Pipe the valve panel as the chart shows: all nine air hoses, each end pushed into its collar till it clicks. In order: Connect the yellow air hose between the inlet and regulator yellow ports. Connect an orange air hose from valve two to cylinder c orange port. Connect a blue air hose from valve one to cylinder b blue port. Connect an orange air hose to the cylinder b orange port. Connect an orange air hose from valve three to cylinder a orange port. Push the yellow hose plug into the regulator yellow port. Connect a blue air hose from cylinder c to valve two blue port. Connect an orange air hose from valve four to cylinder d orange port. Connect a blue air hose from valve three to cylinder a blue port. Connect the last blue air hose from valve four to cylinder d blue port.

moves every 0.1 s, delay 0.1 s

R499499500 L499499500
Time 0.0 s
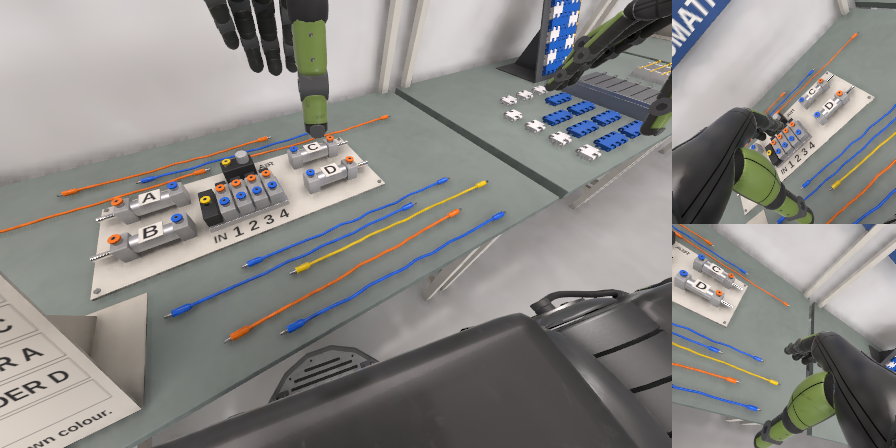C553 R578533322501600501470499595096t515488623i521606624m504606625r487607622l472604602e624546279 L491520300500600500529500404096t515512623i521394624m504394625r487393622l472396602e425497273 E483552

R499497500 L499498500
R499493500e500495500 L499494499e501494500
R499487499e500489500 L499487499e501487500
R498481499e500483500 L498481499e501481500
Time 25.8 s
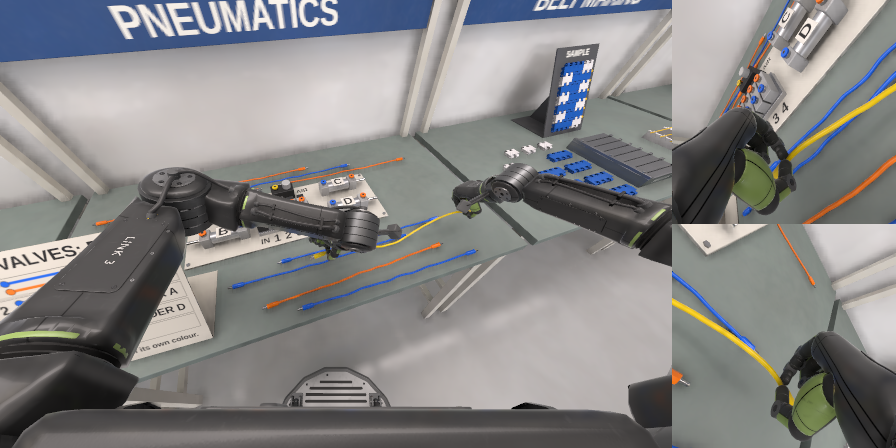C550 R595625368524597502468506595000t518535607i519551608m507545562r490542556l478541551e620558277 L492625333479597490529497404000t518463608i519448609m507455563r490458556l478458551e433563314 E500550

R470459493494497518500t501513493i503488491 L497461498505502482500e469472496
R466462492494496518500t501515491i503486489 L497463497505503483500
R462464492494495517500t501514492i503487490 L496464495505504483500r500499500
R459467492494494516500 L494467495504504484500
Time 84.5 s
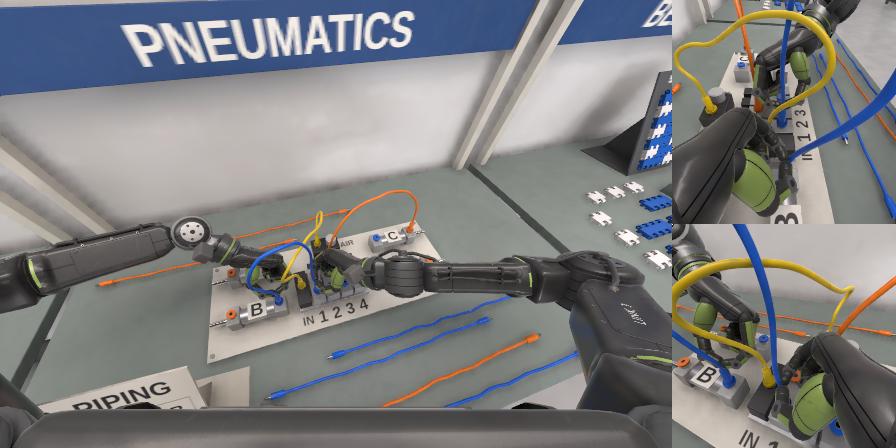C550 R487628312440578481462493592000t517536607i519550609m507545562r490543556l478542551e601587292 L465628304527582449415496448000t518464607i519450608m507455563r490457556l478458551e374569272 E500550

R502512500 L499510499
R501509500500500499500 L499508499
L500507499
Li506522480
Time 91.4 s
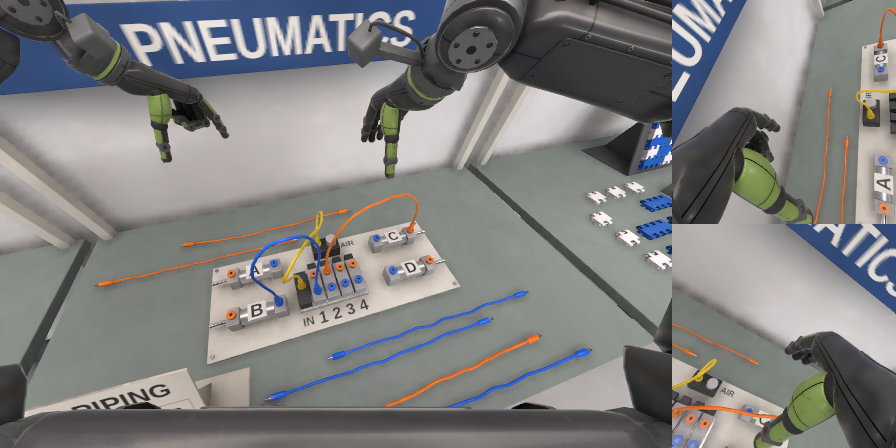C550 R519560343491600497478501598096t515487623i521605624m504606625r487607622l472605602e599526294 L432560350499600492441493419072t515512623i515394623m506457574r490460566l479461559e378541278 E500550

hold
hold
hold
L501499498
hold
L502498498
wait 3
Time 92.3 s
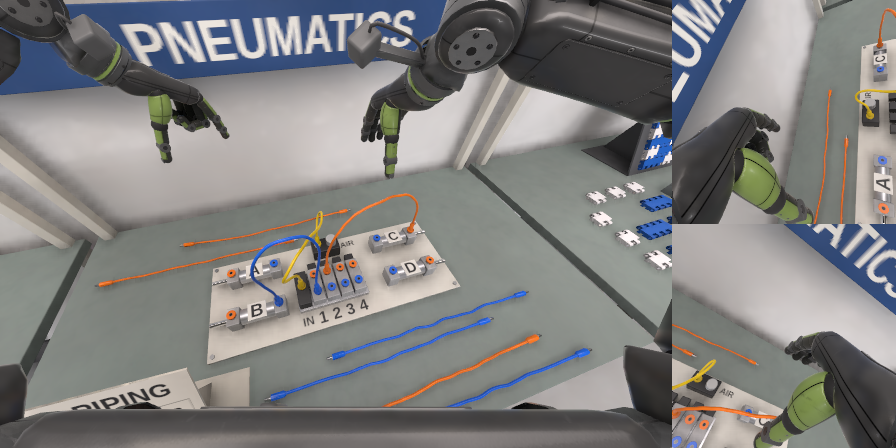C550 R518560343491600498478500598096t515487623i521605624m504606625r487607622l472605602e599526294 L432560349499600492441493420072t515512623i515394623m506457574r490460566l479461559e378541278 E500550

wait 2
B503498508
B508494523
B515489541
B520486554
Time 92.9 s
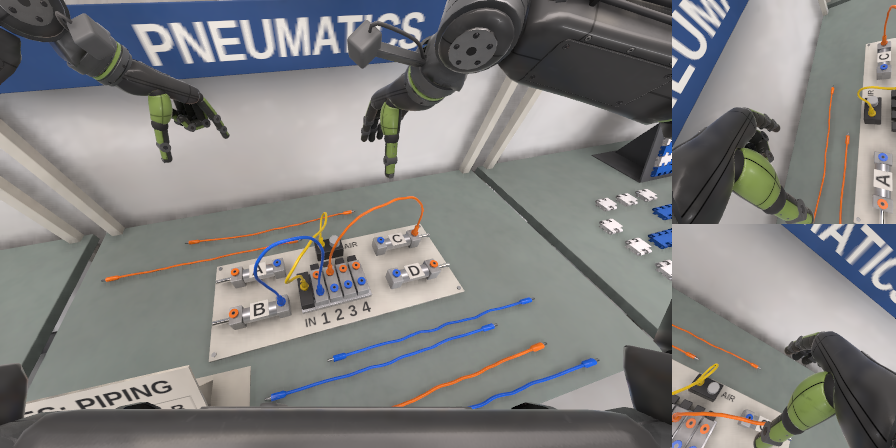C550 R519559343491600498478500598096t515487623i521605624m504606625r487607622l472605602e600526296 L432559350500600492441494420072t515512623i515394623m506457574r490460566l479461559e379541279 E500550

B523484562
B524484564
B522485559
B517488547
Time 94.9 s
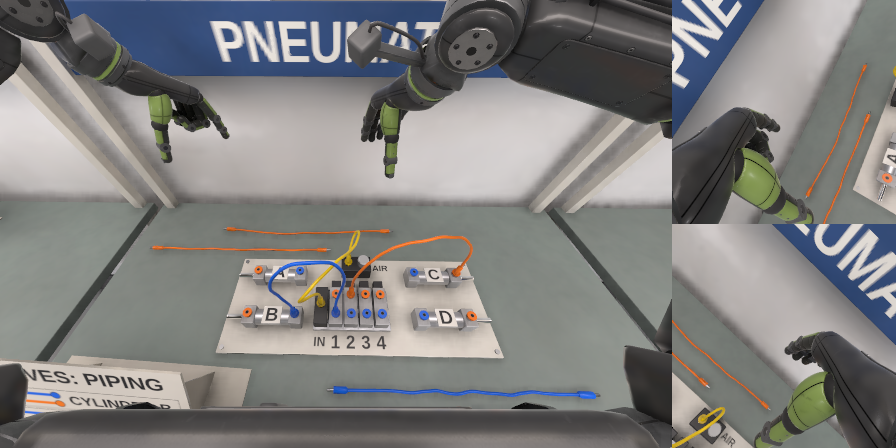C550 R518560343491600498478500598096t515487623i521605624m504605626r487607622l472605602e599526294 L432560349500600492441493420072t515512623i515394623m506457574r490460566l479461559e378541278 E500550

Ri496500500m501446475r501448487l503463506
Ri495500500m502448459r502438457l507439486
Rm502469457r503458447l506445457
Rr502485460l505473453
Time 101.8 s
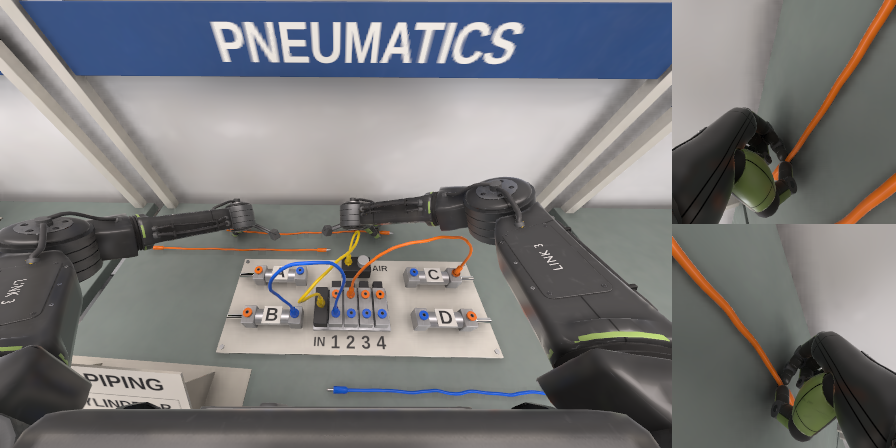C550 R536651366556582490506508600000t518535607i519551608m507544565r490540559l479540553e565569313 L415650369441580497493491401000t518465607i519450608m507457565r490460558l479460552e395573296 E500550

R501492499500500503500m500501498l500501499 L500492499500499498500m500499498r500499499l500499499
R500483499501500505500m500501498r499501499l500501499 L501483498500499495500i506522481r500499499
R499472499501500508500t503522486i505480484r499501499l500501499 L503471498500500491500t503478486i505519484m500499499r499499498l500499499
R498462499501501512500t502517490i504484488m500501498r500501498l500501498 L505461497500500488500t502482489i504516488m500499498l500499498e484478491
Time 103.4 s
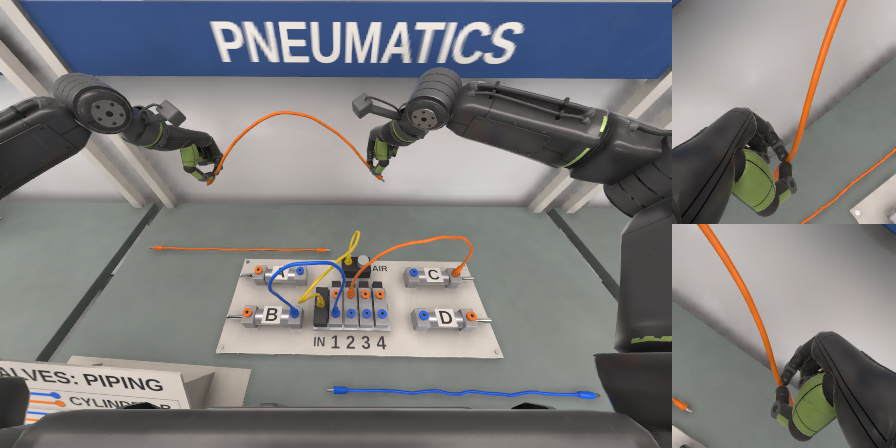C550 R520583363480598494487503599000t518535607i519550608m507545562r490543556l478542551e598544301 L428583357517598492478496403000t518464607i519450608m507455562r490457555l478458551e374550274 E500550

R486465492497489515500e503500498 L511465477496509486500t503475482i505522480
R487472492497489513500 L510472477497509488500t504474481i506523479
R489479493498491510500 L508478479497508490500t503476483i505521481
R492485494498493507500 L507485483497506493500t504474481i506523479
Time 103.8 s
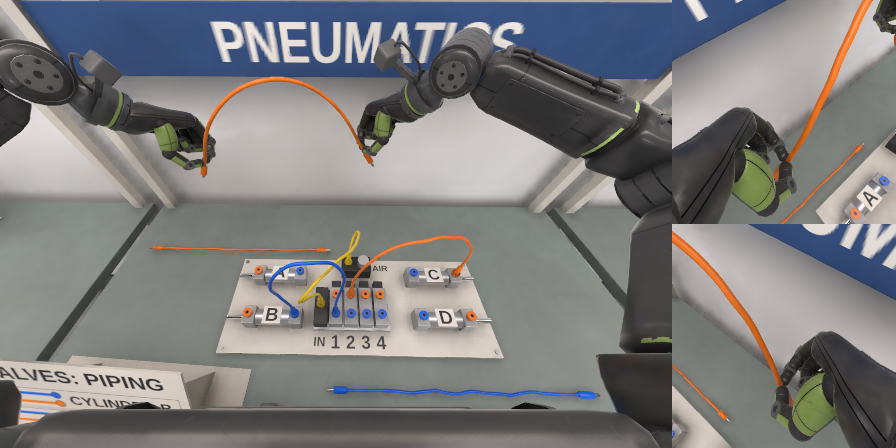C550 R513568359461591486470502595000t518535607i519550608m507545562r490543556l478542551e599544300 L433569346536592484464498407000t517464608i519450609m507455562r490457555l478458551e372549268 E500550

R495491495499495505500 L505491489498504496500t503476483i505522481
R498496497 L503496495t503480487i505518485m500500499l500500499
Lt502484490i503515489m500499498r500499499l500499499
Lt502486492i503513491m500500499
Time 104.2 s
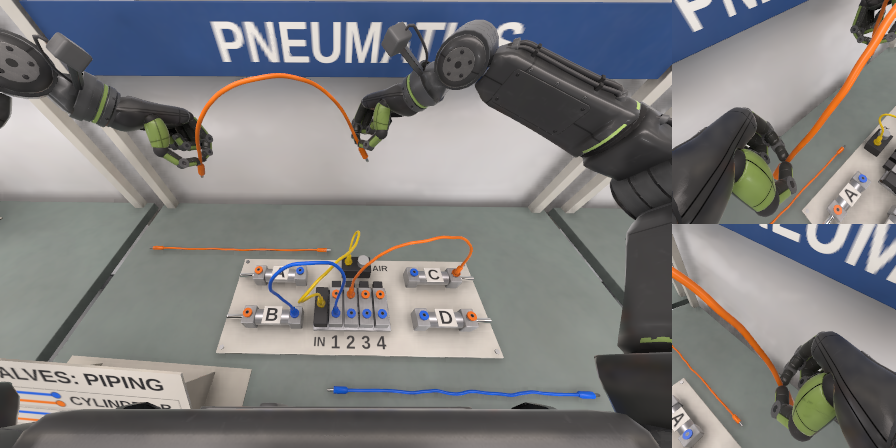C550 R511566358458589483465502594000t518535607i519550608m507545562r490543556l478542551e599544300 L434566343538590481460498408000t518465608i519450609m507455561r490457555l478458550e372549268 E500550

Ll501500500
Lm500500501r500500501l501501501
Lm500500501
R502500498499500500500
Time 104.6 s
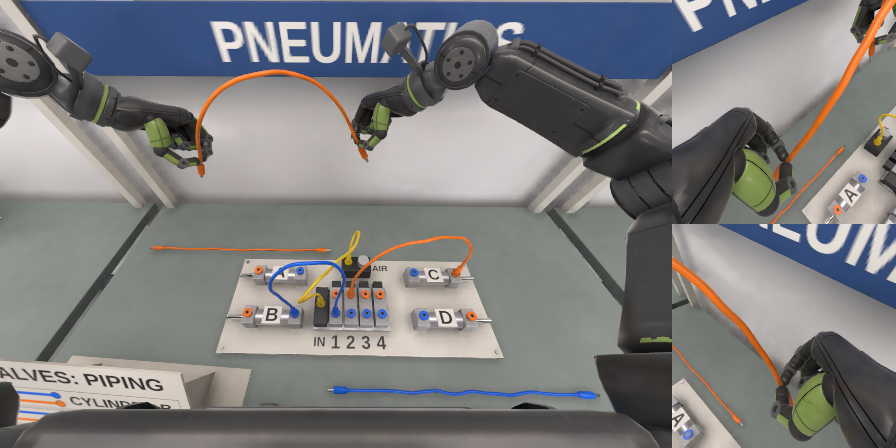C550 R511566358458589483465502594000t518535607i519550608m507545562r490543556l478542551e599544300 L434566343538590481460498408000t518465608i519450609m507455562r490456556l478458550e372549268 E500550

hold
hold
L501498498
hold
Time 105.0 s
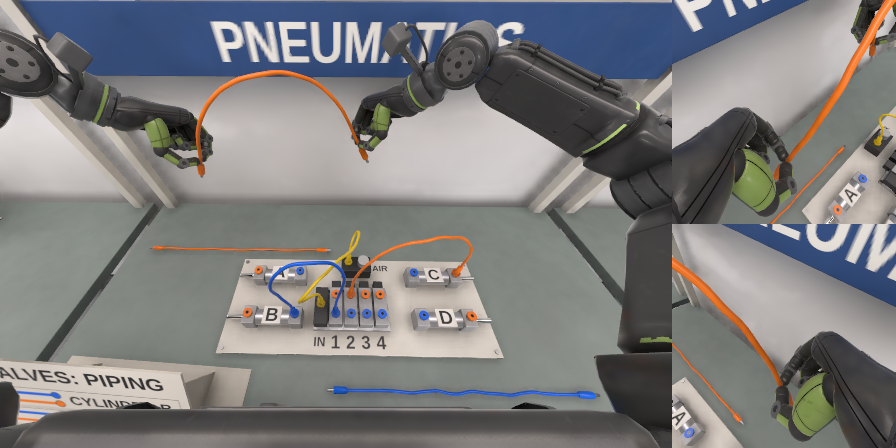C550 R511567358458589482465502594000t518535607i519550608m507545562r490543556l478542551e599545300 L434566343538590481460497408000t518465608i519450609m507455562r490456556l478458551e372549268 E500550

hold
hold
L501499499 B498502497
B493508487
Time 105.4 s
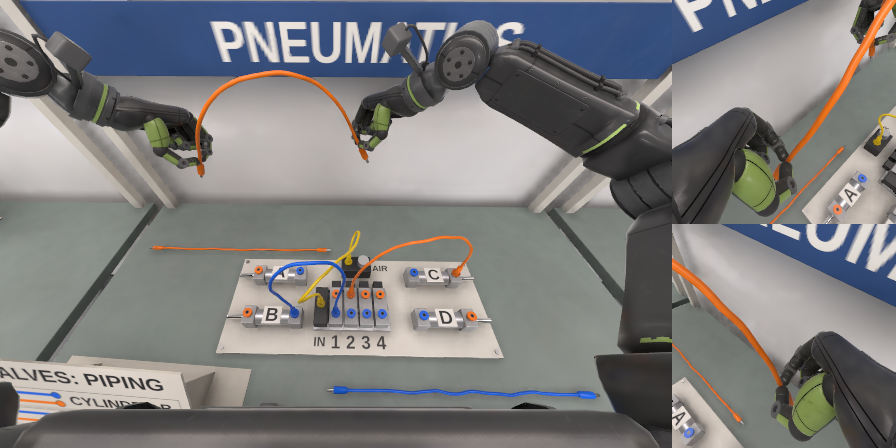C550 R511567358458589482465502594000t518535607i519550608m507545562r490543556l478542551e599545300 L434566343538590481460497408000t518465608i519450609m507455562r490456556l478458551e371549267 E500550

B485517472
B477526457
B471535444
R496497495501500499500 B467541435
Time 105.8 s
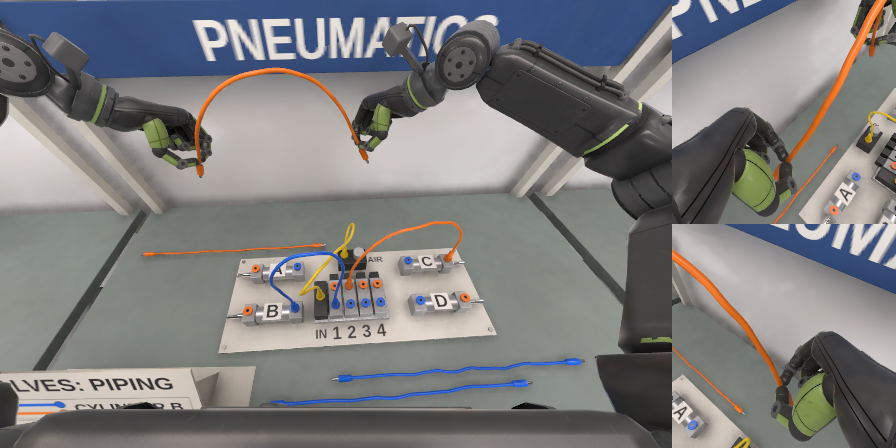C551 R511567357458589482465502594000t518535607i519550608m507545562r490543556l478542551e598544299 L434566342538591481460497408000t518465608i519450609m507455562r490456556l478458551e370549266 E500550

R497498499 B464544430
B463545428
B464544430
B468541436
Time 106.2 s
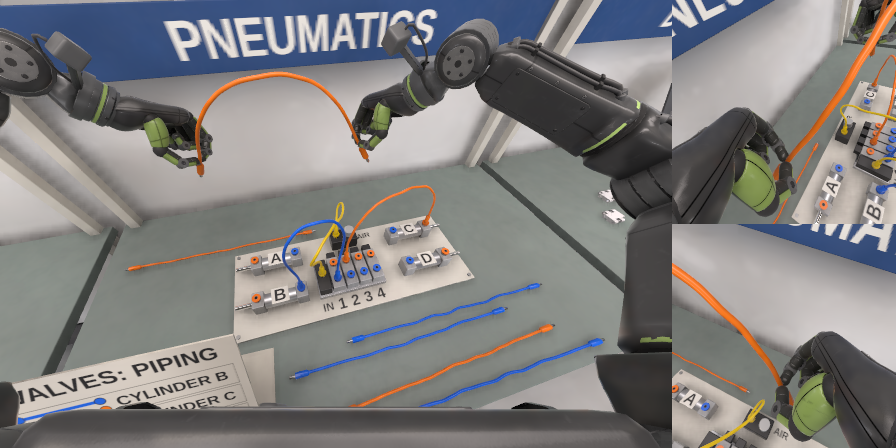C550 R511566359458589483465502594000t518535607i519550608m507545562r490543556l478542551e599544301 L434566344538590481460498408000t518465608i519450609m507455562r490456556l478458551e372549269 E500550

B472535445
B478526457
B485517472
B493508487
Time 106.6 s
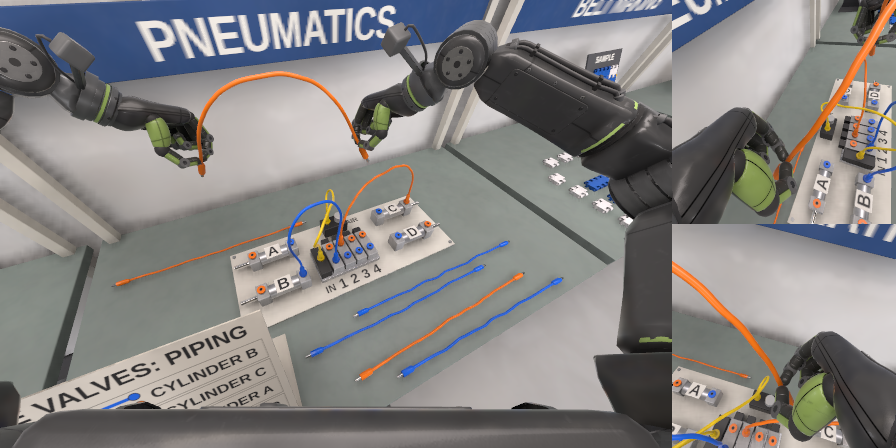C550 R512566359459589483465502594000t518535607i519550608m507545562r490543556l478542551e601545302 L435566344539590481460498408000t518465608i519450609m507455562r490456556l478458551e373549270 E500550

hold
hold
hold
hold
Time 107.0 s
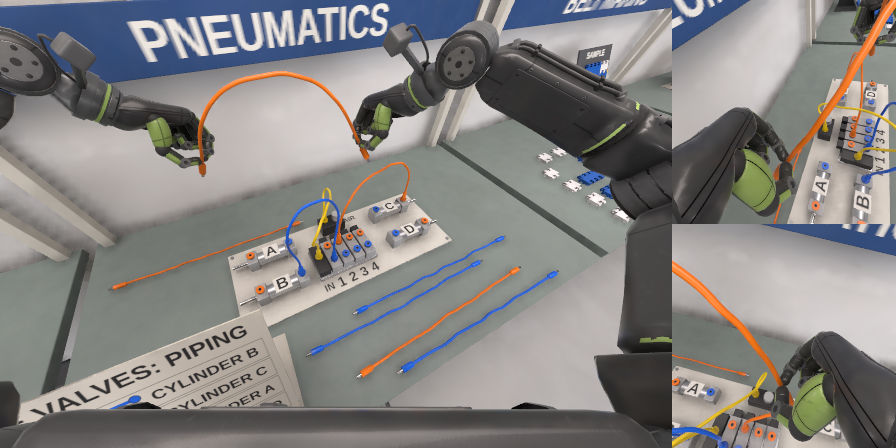C550 R512567359458589482465502594000t518535607i519550608m507545562r490543556l478542551e599545300 L435567344538590481460497408000t518465608i519450609m507455562r490456556l478458551e372549268 E500550

hold
hold
hold
R502500500
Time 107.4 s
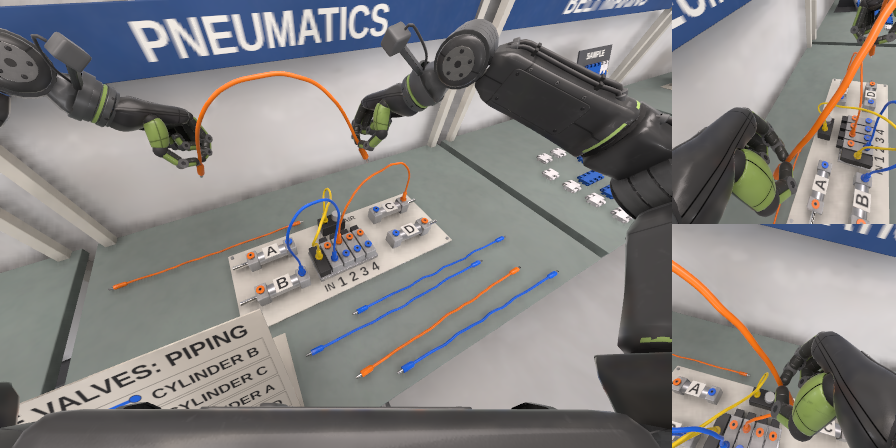C550 R511566358459589483465502594000t518535607i519550608m507545562r490543556l478542551e600544300 L434566343538590481460498408000t518465608i519450609m507455562r490456556l478458551e372549268 E500550

hold
R501499499
R501498498
hold
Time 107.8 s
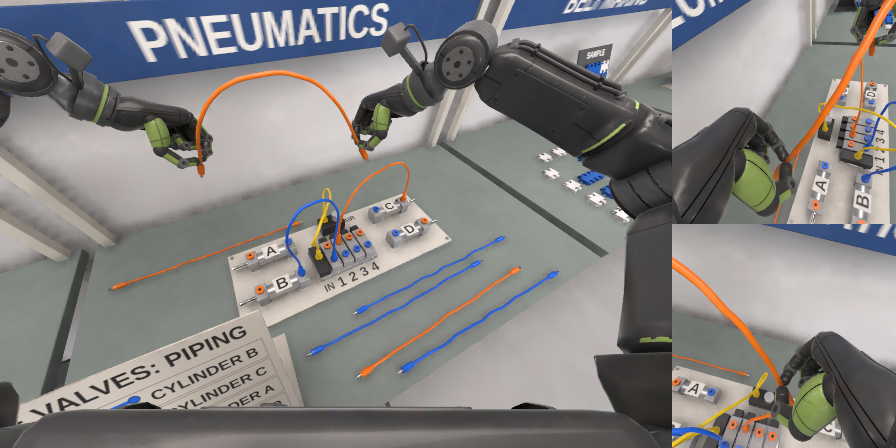C550 R511567358458589482465502594000t518535607i519550608m507545562r490543556l478542551e599544300 L434566343538590481460497408000t518465608i519450609m507455562r490456556l478458551e372549267 E500550

R499501497500498501500 L502501495500501499500
R496508496499496503500 L505508490499504497500
R494517495498493506500 L507518485498506494500
R491524493497491508500 L509525480496508493500
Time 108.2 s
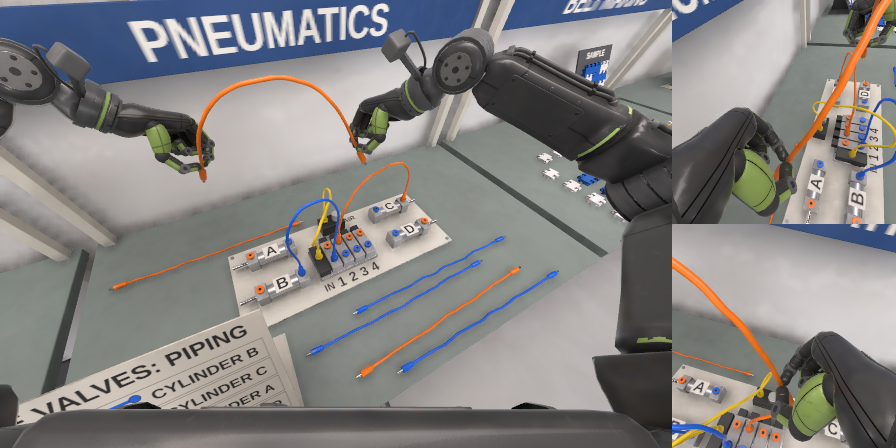C550 R510569357457588480461502592000t518535607i519550608m507545562r490543556l478542551e599546301 L435569341540589479457498410000t518465608i519450609m507455562r490456556l478458551e371550267 E500550

R489530491496489509500 L511530476495510492500
R486534489495488510500 L514535473495512490500
R485537488494488511500 L515538471494512489500
R485538487494488511500 L516538470494512490500
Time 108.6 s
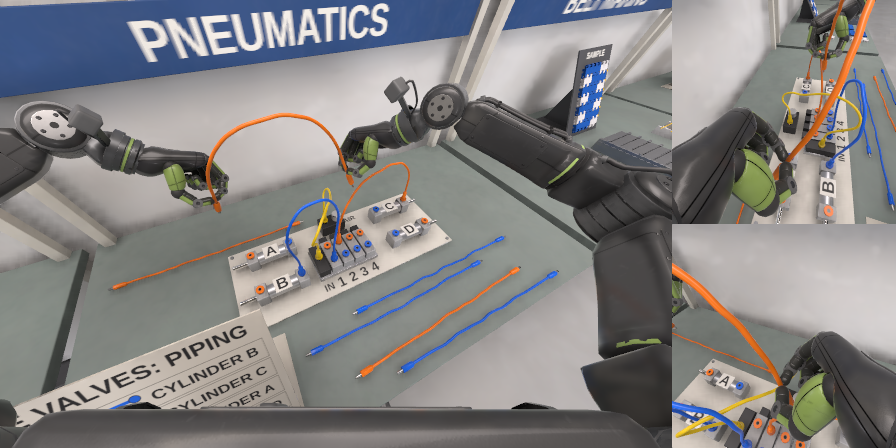C550 R503584353449578465444502583000t518535607i519550608m507545562r490543556l478542551e598562301 L441585329548580464441499419000t518465608i519450609m507455562r490456556l478458551e369556260 E500550

R485538486494488510500e488534502 L516537470493512491500
R485537486493489509500e487531501 L518536470493511491500
R485535486493492508500t501515492i503486490e486530500 L518533472493510492500i503513490
R487532486495494507500t501514493i503487491e488528498 L517530475494508494500
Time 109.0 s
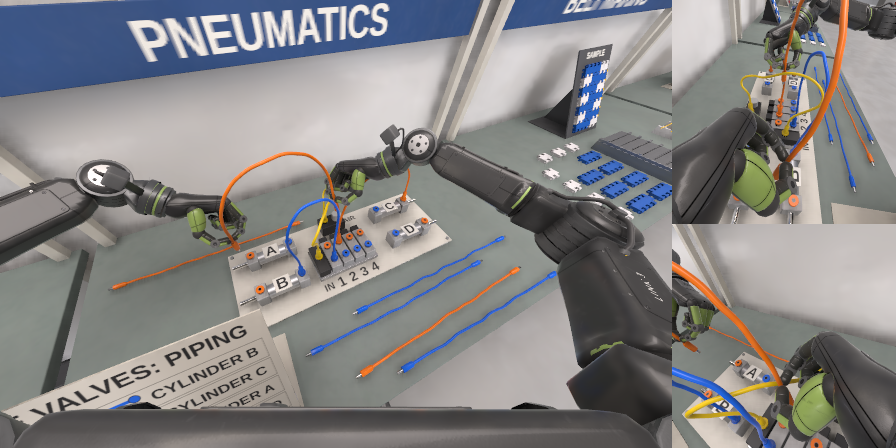C550 R496600347446567449432501573000t518535607i519550608m507545562r490543556l478542551e593575302 L448601316550569448429499430000t518465608i519450609m507455562r490456556l478458551e369561260 E500550

R490526487496497505500 L514524481496505496500
R493521490498498503500 L511519485498503497500
R496513493 L507511491
Rt502516491i504485489 L504504496
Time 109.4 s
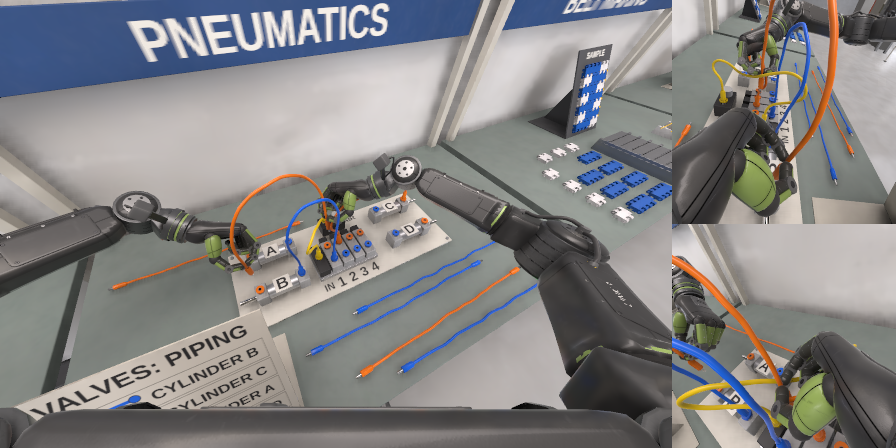C550 R492609343445563445429500571000t518535607i519550608m507545562r490543556l478542551e591583301 L453609310551565443425501434000t518465608i519450609m507455562r490456556l478458551e369565261 E500550

Rt502518489i504483487
Rt502521487i504482485
Rt503523485i505480483
Rt503525483i505478481
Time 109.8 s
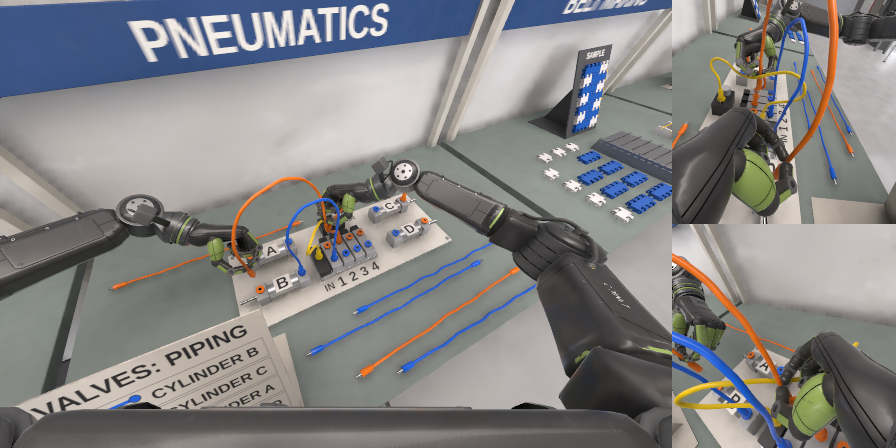C550 R492610343445563445429500571000t518535607i519550608m507545562r490543556l478542551e590583301 L453610310551565443425501434000t518465608i519450609m507455562r490456556l478458551e369565261 E500550

Rt504526482i506477480 L501499499
R501500499t503523484i505479482 L501500500
Rt504525482i506478480
hold
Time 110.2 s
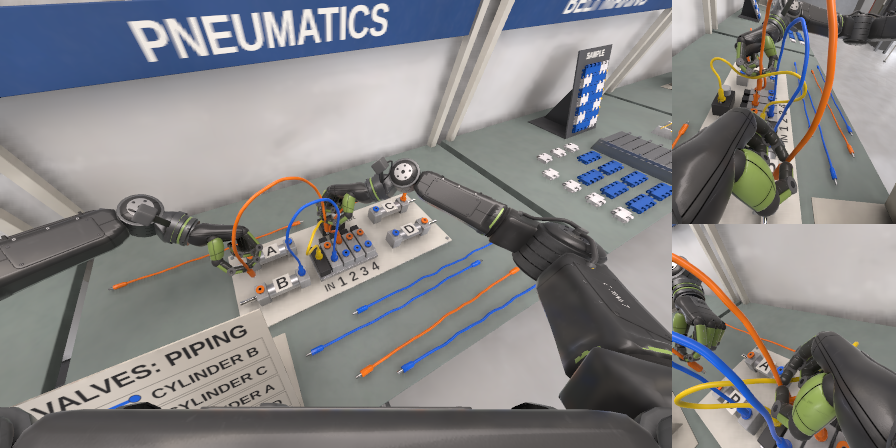C550 R492610343445563445429500571000t518535607i519550608m507545562r490543556l478542551e591583301 L453610310551565443425501434000t518465608i519450609m507455562r490456556l478458551e370565261 E500550

R501500499499500501500
hold
Rt504526482
hold
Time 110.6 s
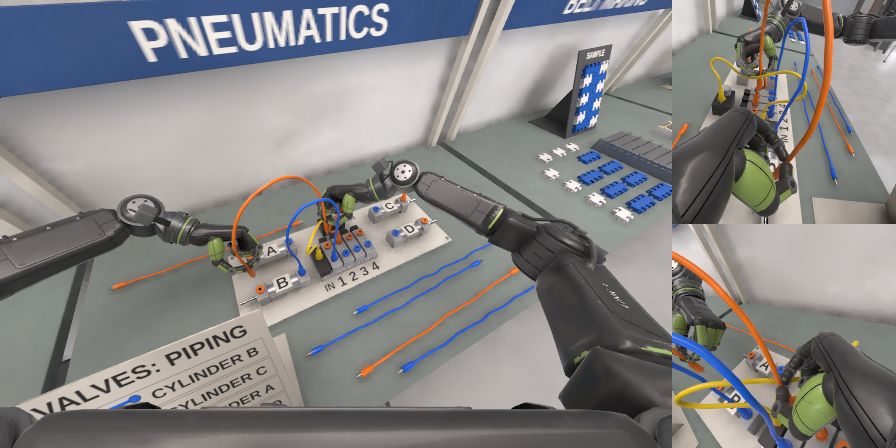C550 R492610343445562444429500571000t518535607i519550608m507545562r490543556l478542551e590583300 L453610310551565443425501434000t518465608i519450609m507455562r490456556l478458551e370565261 E500550

hold
hold
hold
hold
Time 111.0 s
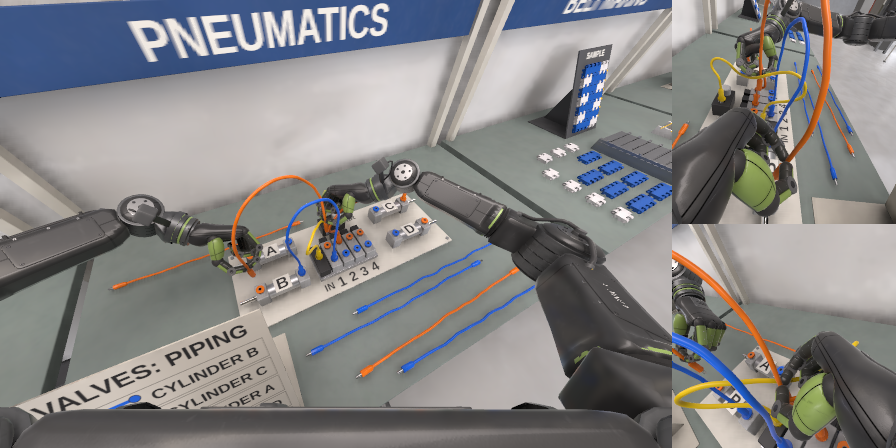C550 R492610343445562444429500571000t518535607i519550608m507545562r490543556l478542551e590583301 L453610310551565443425501434000t518465608i519450609m507455562r490456556l478458551e370565261 E500550

hold
hold
R500507498502500500500 L500507498499500500500
R500515498504500500500 L500515498498500500500e502502505
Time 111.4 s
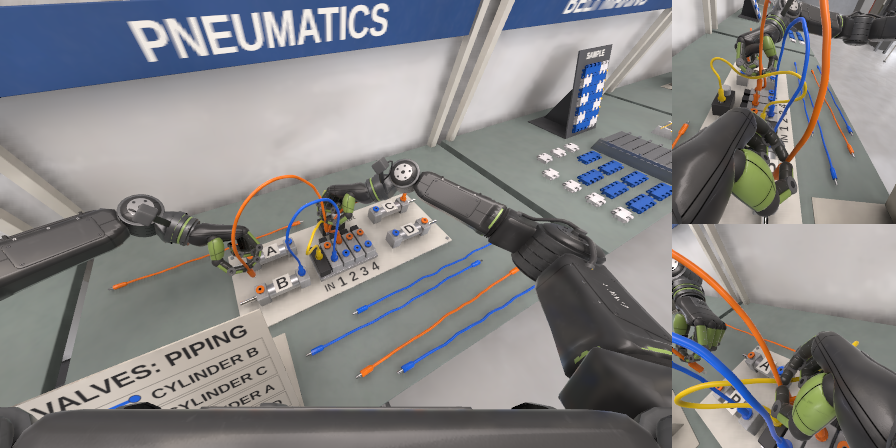C550 R492611343445563445429499571000t518536607i519550608m507545562r490543556l478542551e590584300 L453611310551564443425500434000t518465608i519450609m507455562r490456556l478458551e370565261 E500550

R499519498505500500500 L501518498497500500500
R499519499505501500500 L501517499498500501500
R500520499504501500500 L501518498498500501500
R500518499503500501500 L501517498
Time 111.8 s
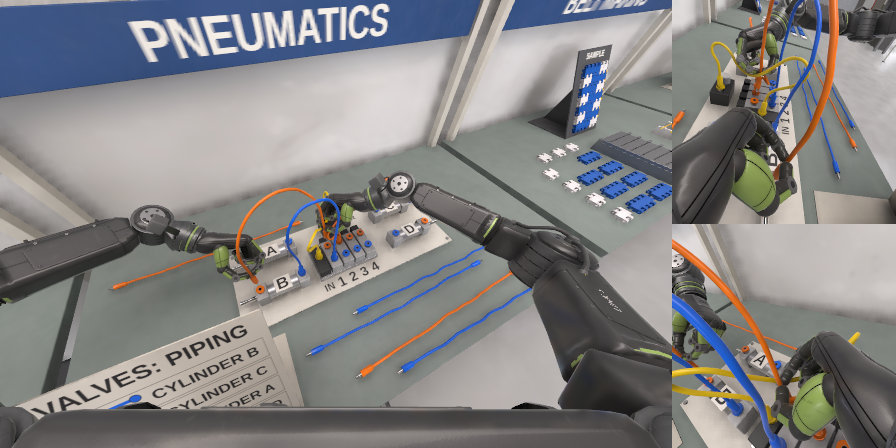C550 R491619343444566450430495571000t518536607i519550608m507545562r490543556l478542551e590588299 L453619310550562440425497434000t518465608i519450609m507455562r490456556l478458551e371567263 E500550

R501512499 L500510499499500500500
R501504499501500500500
hold
hold
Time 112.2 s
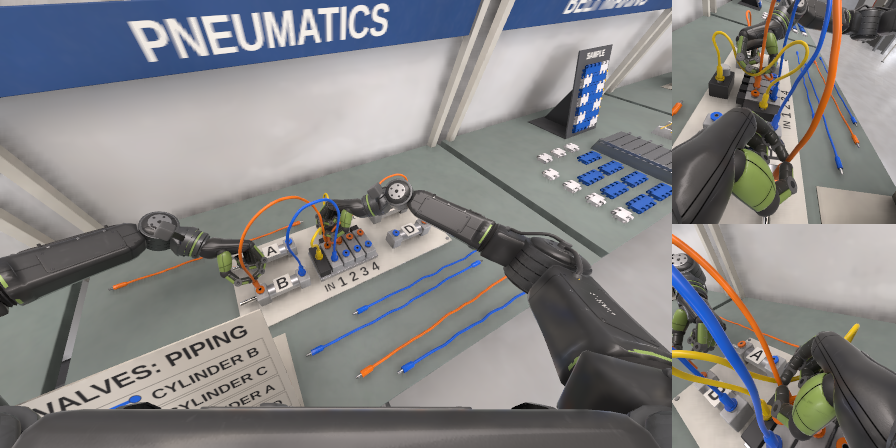C550 R491622343445567450429494571000t518536607i519550608m507545562r490543556l478542551e589589298 L453622309550562440425497434000t518465608i519450609m507455562r490456556l478458551e371568264 E500550

hold
hold
hold
hold
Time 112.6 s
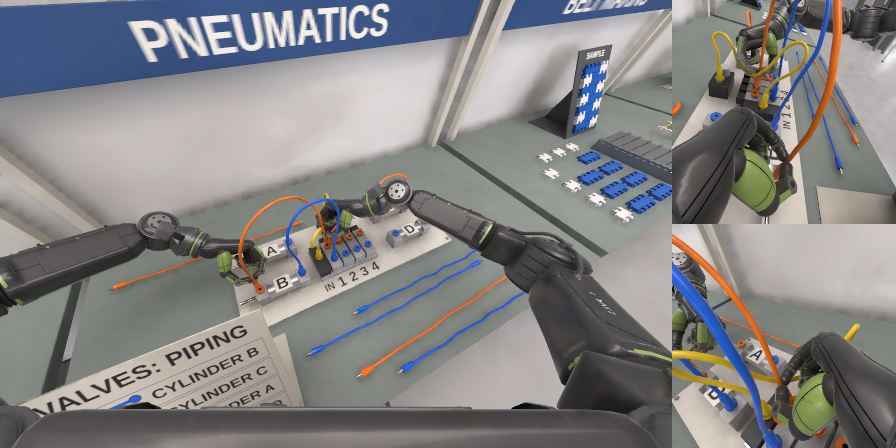C550 R491622343445567450429494571000t518536607i519550608m507545562r490543556l478542551e589589298 L453622310550562440425497434000t518465608i519450609m507455562r490456556l478458551e371568264 E500550

hold
hold
R502501499500500501500 L502501499
R503503499 L502504499
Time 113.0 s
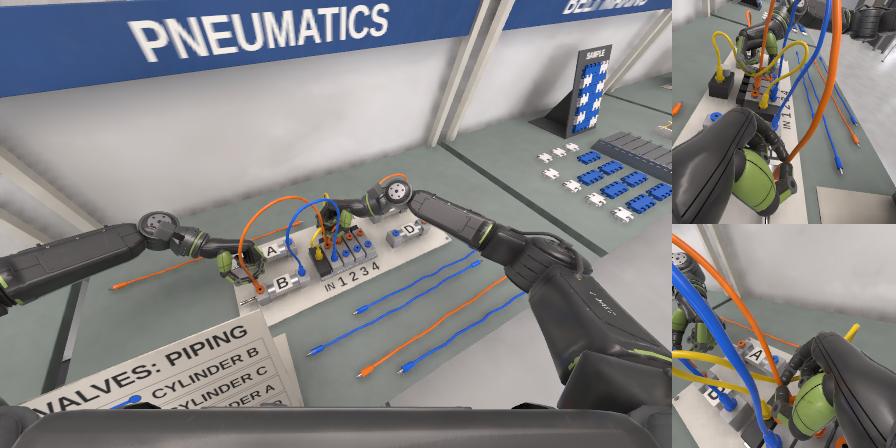C550 R491622343444567450429494571000t518536607i519550608m507545562r490543556l478542551e589590298 L453622310550562440425497434000t518465608i519450609m507455562r490456556l478458551e371569264 E500550

R503504499 L502505499
R502505499 L501504499
R501507499 L501507499
R501509499 L501509499
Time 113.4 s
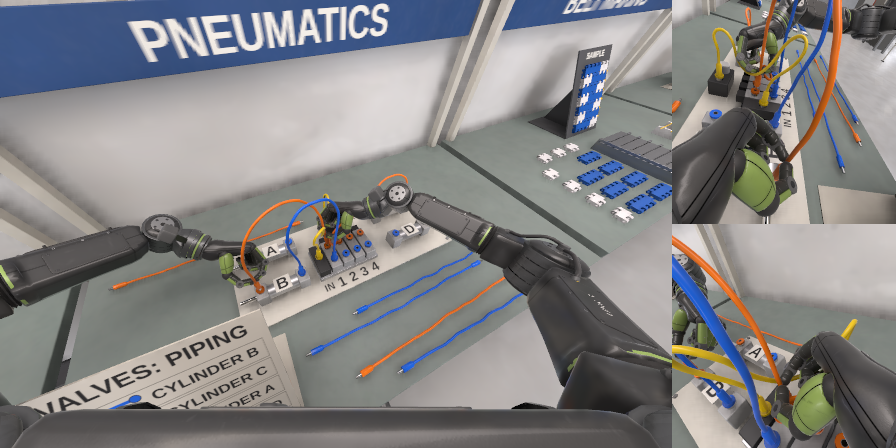C550 R492625343444566450429494571000t518536607i519550608m507545562r490543556l478542551e589591297 L453625310550562440425497434000t518465608i519450609m507455562r490456556l478458551e372570265 E500550

R501507499 L501506499
Lt501483490i503515489m500500501
Lt502481488i504517487
L501501500t502479487i504519485
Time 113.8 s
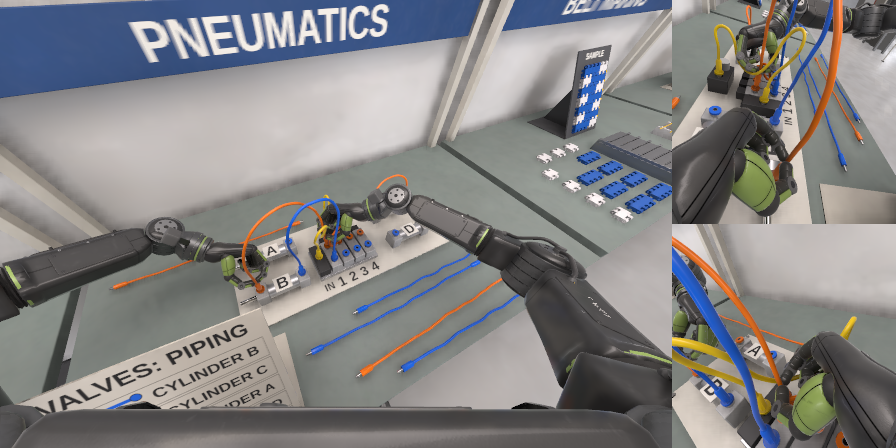C550 R491626343444566450430493571000t518536607i519550608m507545562r490543556l478542551e588592298 L453627310550562440425497434000t518465608i519450608m507455562r490456556l478458551e372570265 E500550

R502503500 L501502500501500501500t503476483i505521481
R504505501503500497500 L500503501505500504500t504474481i506523479
R505508502507501494500e504491503 L499505501510501508500
R504509501508501492500 L500507500512501510500
